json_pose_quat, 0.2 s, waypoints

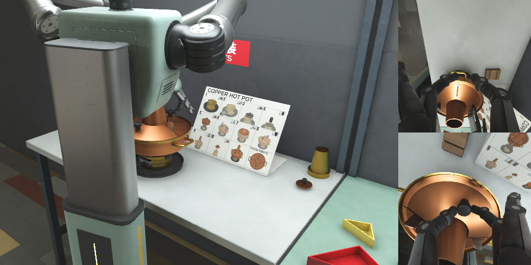R 450 54 223, 0 1 -100, 22 -97 -1, 23, tips 0 -22 145, 23 87 141, 0 18 146, -23 91 138. L 461 328 324, 1 0 -100, 96 -29 1, 21, tips 0 20 145, 23 -102 129, 0 -19 146, -23 -103 129. Base. Camera -834 -577 748, 85 33 -40, 37 -93 1
{"right": {"position": [0.450, 0.054, 0.223], "rotation": [0.005, -0.994, -0.112, -0.003], "gripper": 0.023, "thumb": [0.000, -0.022, 0.145], "index": [0.023, 0.087, 0.141], "middle": [0.000, 0.018, 0.146], "ring": [-0.023, 0.091, 0.138]}, "left": {"position": [0.461, 0.328, 0.324], "rotation": [0.004, 0.803, 0.595, 0.002], "gripper": 0.021, "thumb": [0.000, 0.020, 0.145], "index": [0.023, -0.102, 0.129], "middle": [0.000, -0.019, 0.146], "ring": [-0.023, -0.103, 0.129]}, "base": [0.000, 0.000, 0.000]}

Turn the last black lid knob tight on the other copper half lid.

{"right": {"position": [0.449, 0.054, 0.222], "rotation": [0.003, -0.992, 0.123, 0.001], "gripper": 0.008, "thumb": [0.000, -0.017, 0.144], "index": [0.023, 0.089, 0.139], "middle": [0.000, 0.010, 0.144], "ring": [-0.023, 0.084, 0.142]}, "left": {"gripper": 0.022}}
